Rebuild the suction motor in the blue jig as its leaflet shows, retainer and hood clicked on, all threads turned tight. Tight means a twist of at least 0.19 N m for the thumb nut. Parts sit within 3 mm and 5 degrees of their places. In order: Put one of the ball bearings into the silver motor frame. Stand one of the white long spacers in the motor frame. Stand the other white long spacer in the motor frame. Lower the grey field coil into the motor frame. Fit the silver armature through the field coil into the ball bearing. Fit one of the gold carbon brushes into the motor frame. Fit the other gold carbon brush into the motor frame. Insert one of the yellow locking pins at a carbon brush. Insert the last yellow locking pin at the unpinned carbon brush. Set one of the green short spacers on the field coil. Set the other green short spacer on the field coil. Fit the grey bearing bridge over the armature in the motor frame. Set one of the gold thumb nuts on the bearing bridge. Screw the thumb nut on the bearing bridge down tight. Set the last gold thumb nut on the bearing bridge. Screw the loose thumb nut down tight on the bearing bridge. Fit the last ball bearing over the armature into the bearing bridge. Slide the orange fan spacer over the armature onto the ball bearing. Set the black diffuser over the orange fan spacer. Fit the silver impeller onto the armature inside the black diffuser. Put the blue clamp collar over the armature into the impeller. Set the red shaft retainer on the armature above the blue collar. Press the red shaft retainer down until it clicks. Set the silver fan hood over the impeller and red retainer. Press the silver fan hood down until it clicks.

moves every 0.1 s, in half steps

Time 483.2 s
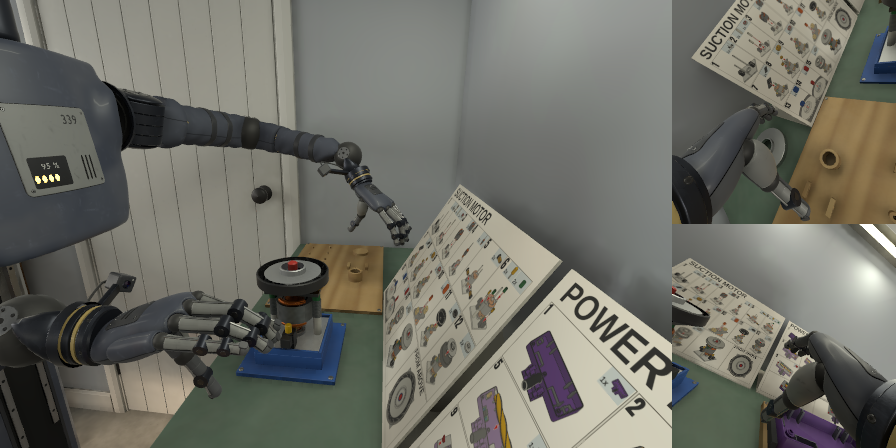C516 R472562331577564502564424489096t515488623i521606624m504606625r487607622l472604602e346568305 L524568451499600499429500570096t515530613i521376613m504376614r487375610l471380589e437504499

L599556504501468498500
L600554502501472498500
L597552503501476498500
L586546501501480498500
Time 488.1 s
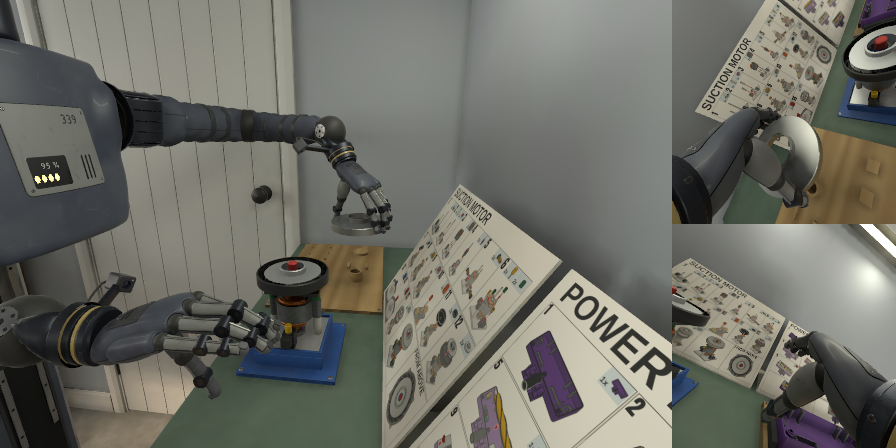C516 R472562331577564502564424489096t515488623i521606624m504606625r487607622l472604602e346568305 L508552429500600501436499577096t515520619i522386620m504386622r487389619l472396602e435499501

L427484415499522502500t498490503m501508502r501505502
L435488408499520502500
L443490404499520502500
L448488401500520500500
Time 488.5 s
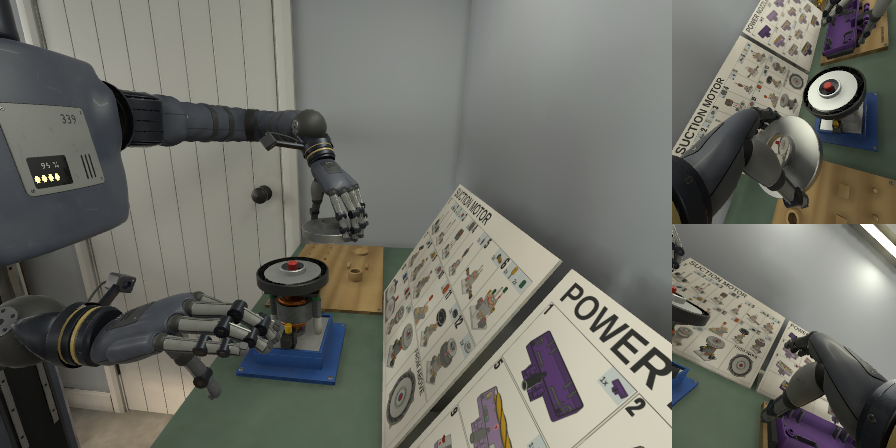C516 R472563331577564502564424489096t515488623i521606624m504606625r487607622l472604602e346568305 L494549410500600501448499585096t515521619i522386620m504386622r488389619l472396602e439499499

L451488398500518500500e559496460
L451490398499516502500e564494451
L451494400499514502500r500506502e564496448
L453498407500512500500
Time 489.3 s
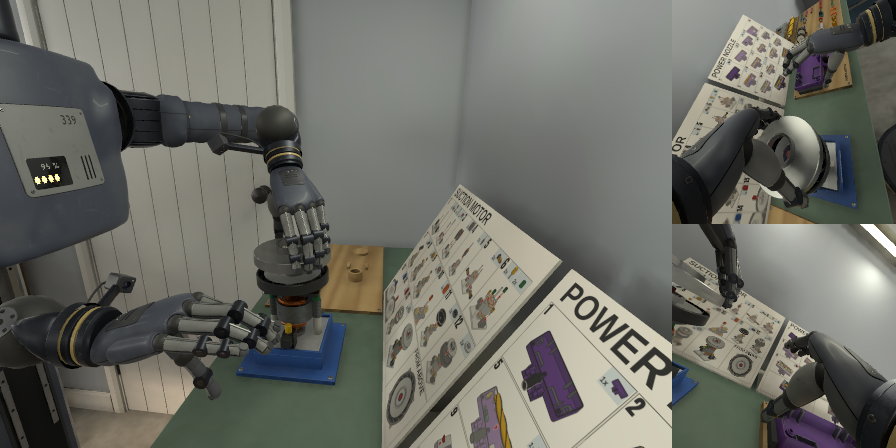C516 R472563331577564502564424489096t515488623i521606624m504606625r487607622l472604602e346569305 L480549379500600501461499592096t515521619i522386620m504386622r487389619l472396602e460499481

hold
hold
L500516503495502503500
L499530504492504507500
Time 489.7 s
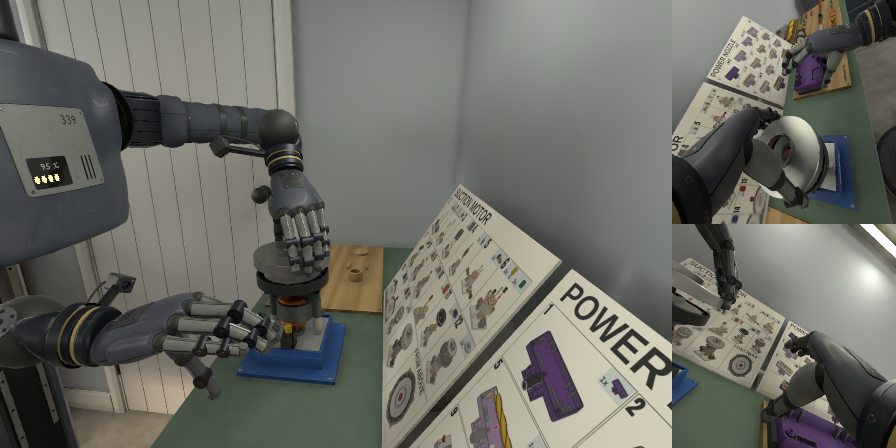C516 R472563331577564502564424489096t515488623i521606624m504606625r487607622l472604602e346569305 L479552380498600499462500593096t515521619i522386620m504386622r487389619l472396602e459500482

L499530504495502506500
L499520502
L498514499
L498512499
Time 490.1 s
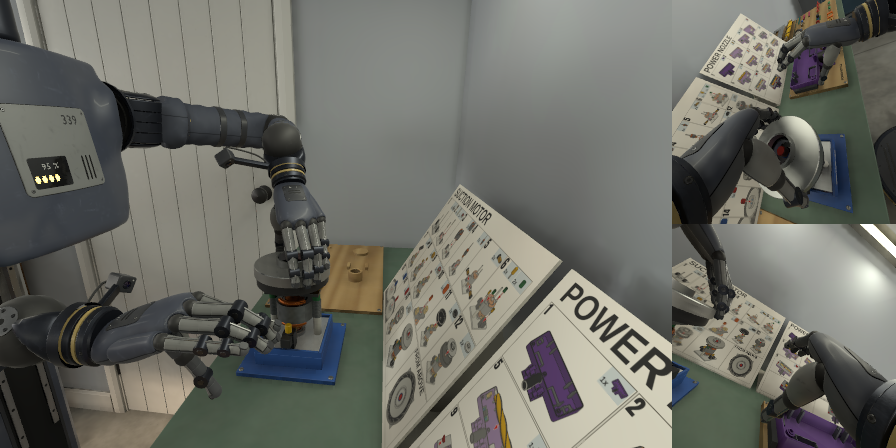C516 R472563331577564502564424489096t515488623i521606624m504606625r487607622l472604602e346569305 L479556380496600498463501593096t515521619i522386620m504386622r487389619l472396602e458503483

Lt499490502m500507501r500507502
hold
hold
hold
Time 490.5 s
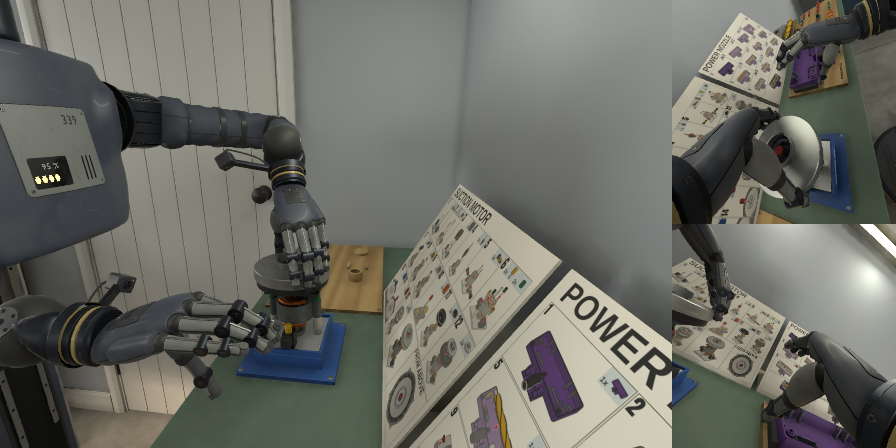C516 R472563331577564502564424489096t515488623i521606624m504606625r487607622l472604602e346569305 L479557380496600498463501593096t516520618i521386620m504386622r487390620l472396602e458504483

L500506500
L500514500t496491503r501507502
L500512500
hold
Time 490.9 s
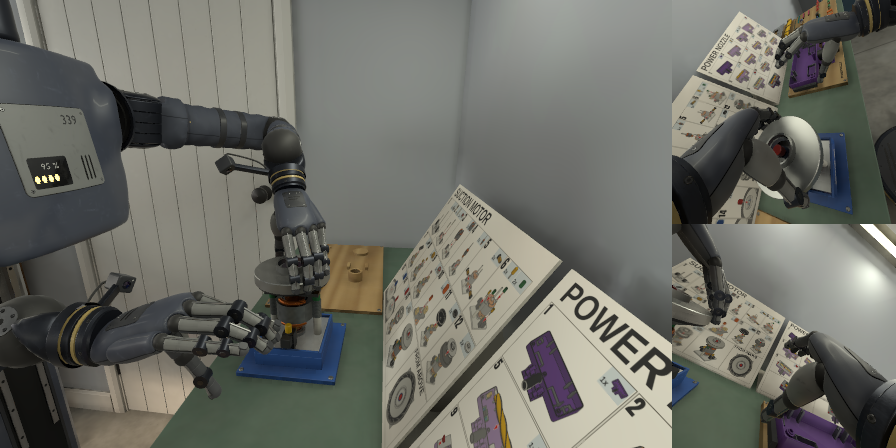C516 R472562331577564502564424489096t515488623i521606624m504606625r487607622l472604602e346569305 L479558380496600497463501593096t516522618i521387620m504386622r487390620l472396602e458505483

hold
Lt498492502i499507502m501505501r501504502
L500500500500502500500t499498501i500502501m500502501r500501501
L502490501t500501499i500499499m500499499r500499499l500499499
L503478502500500497500t500503499i500498499m500498499r500498498l500498498
L505470504501498493500t499503498i500497498m500497497r500497498l500496497
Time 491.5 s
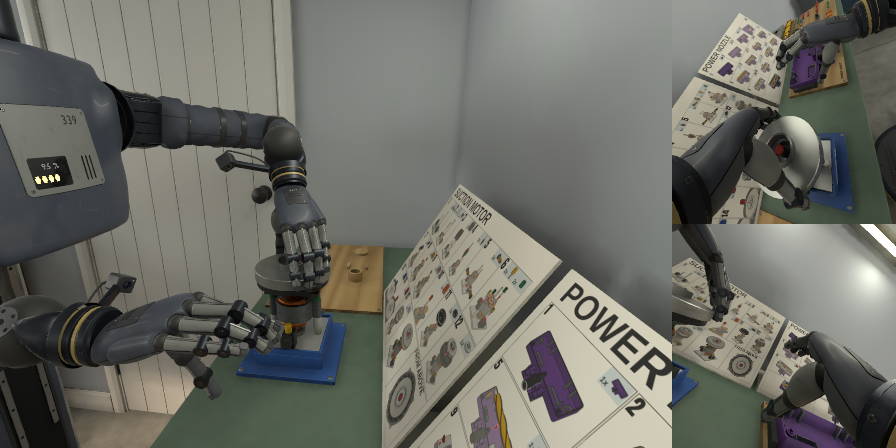C516 R472563331577564502564424489096t515488623i521606624m504606625r487607622l472604602e346569305 L479556380497600498463501593096t516523617i522385619m503385621r487388619l472395602e458504483

L503472505500498490500t500504497i500496497m500496497r500496497l500495497
L502484504t498507495i500491493m500491493r500490493l500489491
Lt497506495i500493494r500490493l499488490
L500500500t500503497r500492494
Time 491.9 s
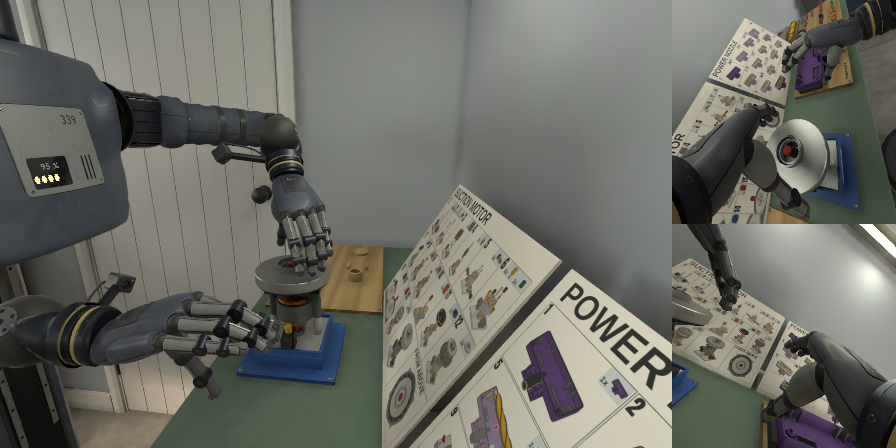C516 R472563331577564502564424489096t515488623i521606624m504606625r487607622l472604602e346569305 L480552381502600498462503593096t514530613i522377613m503377615r487379612l472385594e457502484

Ll499495495
Lt502495503i499504504m501505504r501504503l501506505
Lt500490507i499511509m501513509r501511508l501512510
Lt500489507i500512509m500513509r500511508l501512509
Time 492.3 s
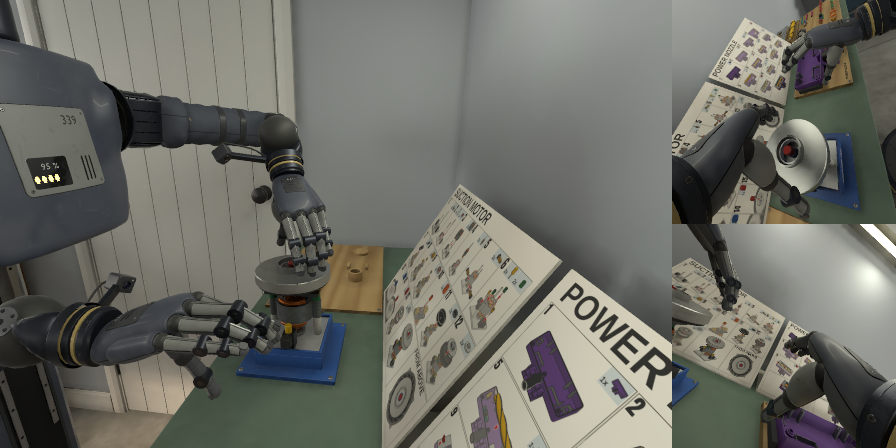C516 R472563331577564502564424489096t515488623i521606624m504606625r487607622l472604602e346569305 L480552381501600498462503593096t515527615i521380616m504380618r488380614l472389597e457502484

Lt500492505i500516509m500513508r500511507l500510507
Lt500495503i500517506m500513504r500511505
Lt500497502m500513502r500512503l499504502
Lt500495503i500503501m500505500r500510501
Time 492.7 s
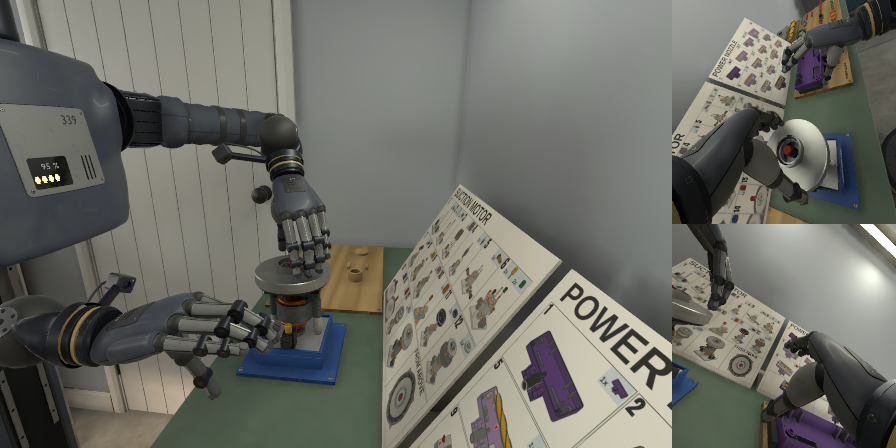C516 R472563331577564502564424489096t515488623i521606624m504606625r487607622l472604602e346569305 L480552381501600498462503593096t515518621i521400625m504398625r488395621l472400604e457502484

Lt500488504i500502500m500504500
Lt500495501i500504500m500501500r500502500
Lt500492502i500507501m500503500
Lt500497501i500499500m500501500l500496498
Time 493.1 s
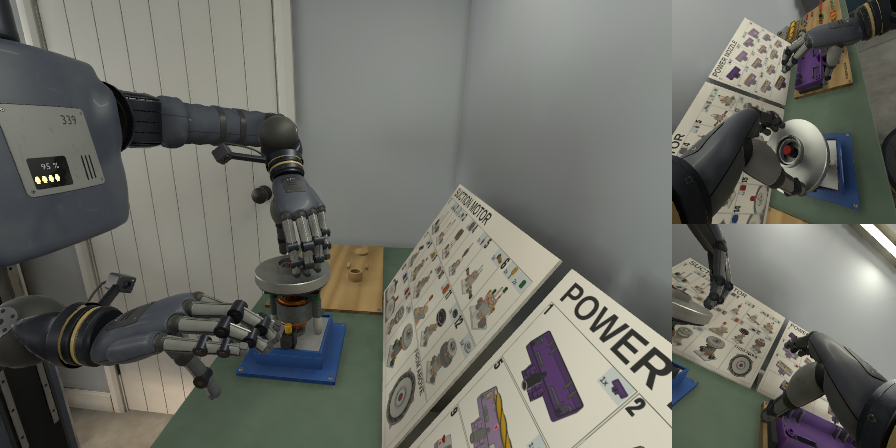C516 R472563331577564502564424489096t515488623i521606624m504606625r487607622l472604602e346569305 L480552381501600498462503593091t515509623i521404626m504401625r488401621l472401605e457502484

L500502500t500492502i500500501m500501500l501500500
L500506497t500486502i500504500m500503500l500501501
L500512497t500499500i500499500m500500501
L500516500m500499500e500502500
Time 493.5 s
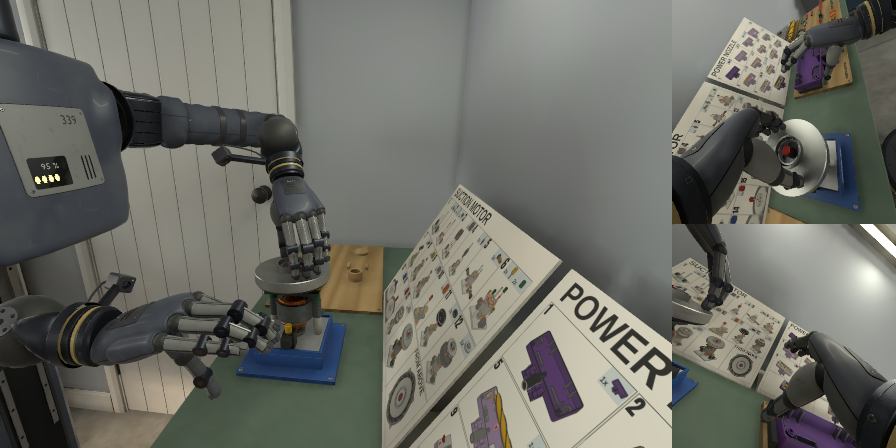C516 R472562331577564502564424489096t515488623i521606624m504606625r487607622l472604602e346569305 L480553381501600498462503593080t515500625i521406626m504403625r488401621l472401605e458503483

L500520503t500505499i500496499e499502502
L500526503t500505499m500497500
L500530503t501506499
L501532506m500495501
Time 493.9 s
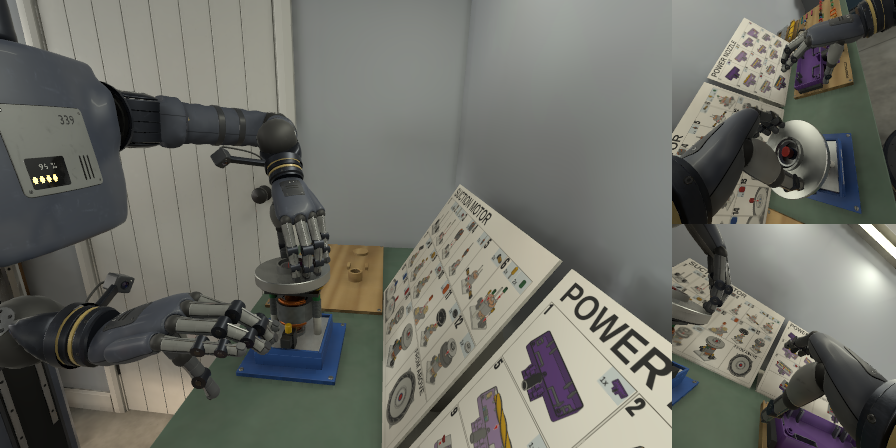C516 R471562331577564502564424489096t515488623i521606624m504606625r487607622l472604602e346569305 L480554380502600498462503593084t514503625i521402625m504406625r488401621l472401605e458502483

L501532506t502505499
Lm500493501
L499524507m500492501
L499514507t502505499m500490501
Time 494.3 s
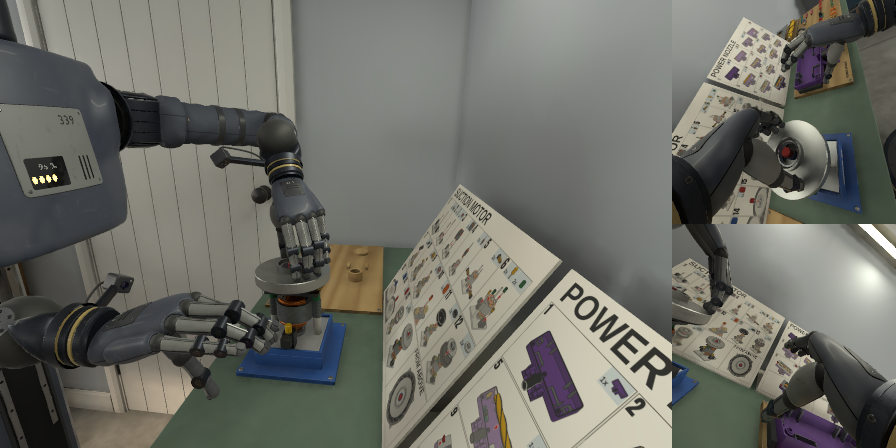C516 R471563331577564502564424489096t515488623i521606624m504606625r487607622l472604602e346569305 L480554380502600498462503593084t514503625i521402625m504405625r488401621l472401605e458502483

L499504507
L499494504t502505499m500491500
L500492503t502503499
Lt500499500m500502500
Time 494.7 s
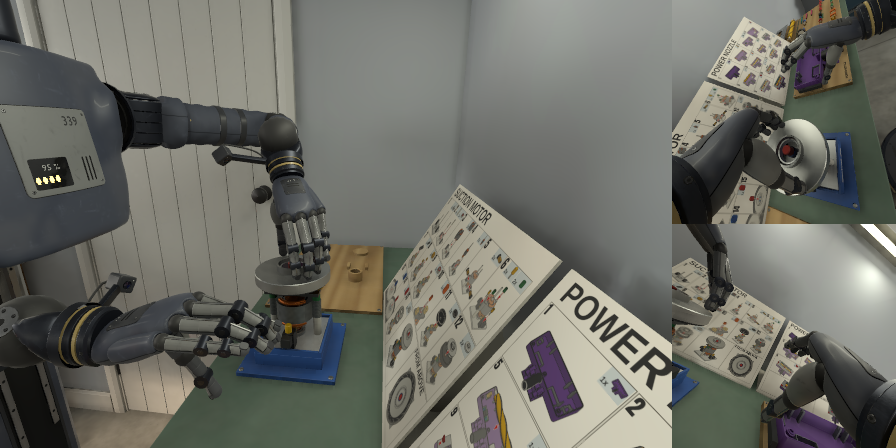C516 R472563331577564502564424489096t515488623i521606624m504606625r487607622l472604602e346569305 L480553381501600498462502593095t516509624i521402625m504395625r488401621l472401605e458502484

Lt499497501m500505500
Lt499497501m500506500
L500496500
L500480500
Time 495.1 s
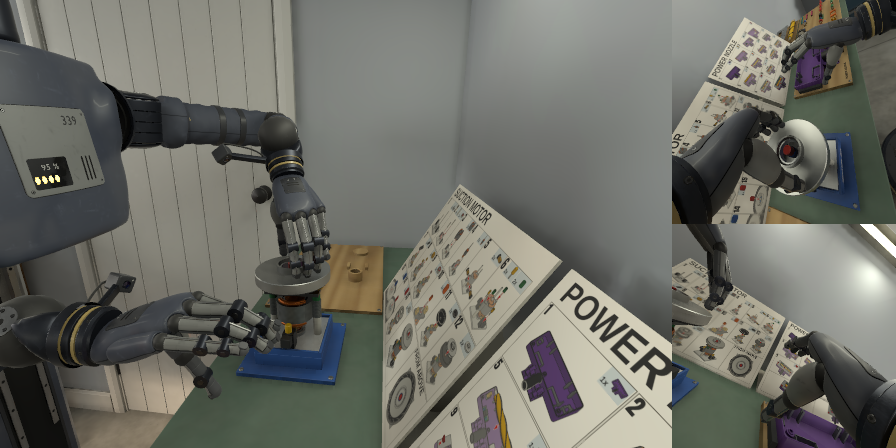C516 R472562331577564502564424489096t515488623i521606624m504606625r487607622l472604602e346569305 L480553381501600498462503593089t516506624i521402625m504401625r488401621l472401605e458502484

L500462503
L502452520
L503450541
L502448565502500501500
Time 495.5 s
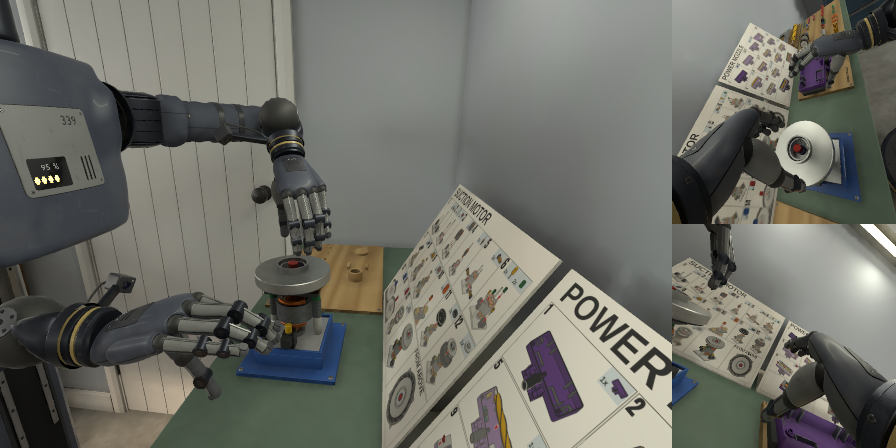C516 R472563331577564502564424489096t515488623i521606624m504606625r487607622l472604602e346569305 L481543385501600498462503593089t516506624i521402625m504401625r488401621l472401605e454498487

L504446582
L506450586502500501500e432476551
L505454581
L503464564
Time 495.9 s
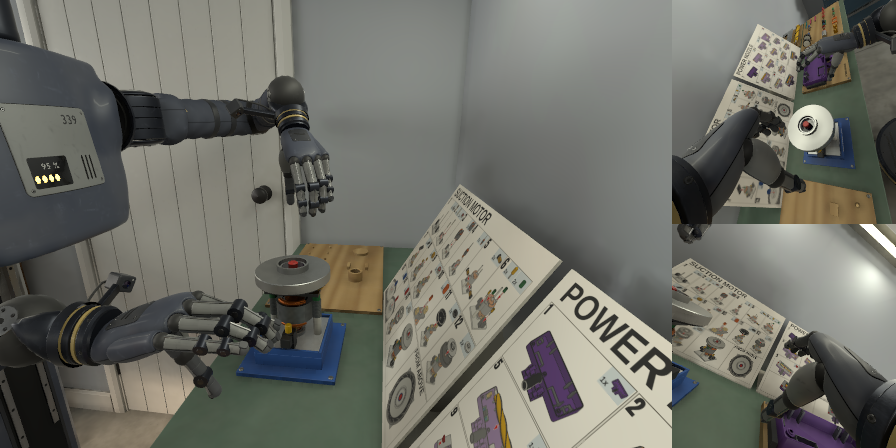C516 R472562331577564502564424489096t515488623i521606624m504606625r487607622l472604602e346568305 L482533403501600498462502593089t516506624i521402625m504401625r488401621l472401605e441493498

L502476542502502501500
L503488522
hold
hold
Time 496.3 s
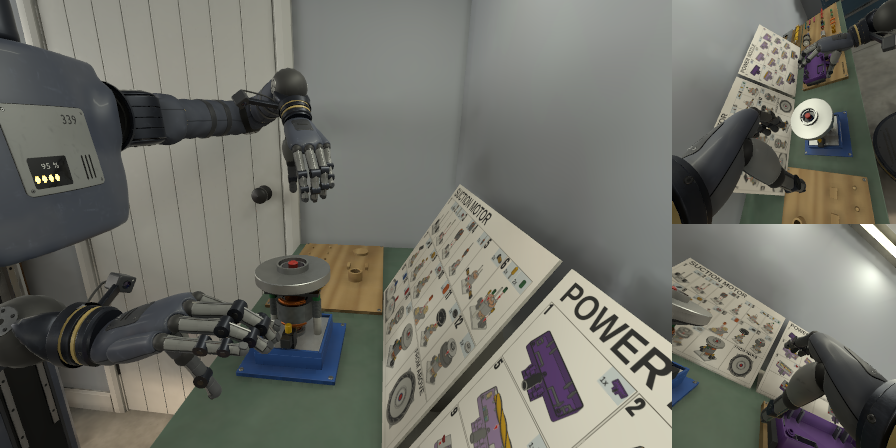C516 R472563331577564502564424489096t515488623i521606624m504606625r487607622l472604602e346569305 L482529409501600499463501593089t516506624i521402625m504402625r488401621l472401605e436493501

hold
hold
hold
hold
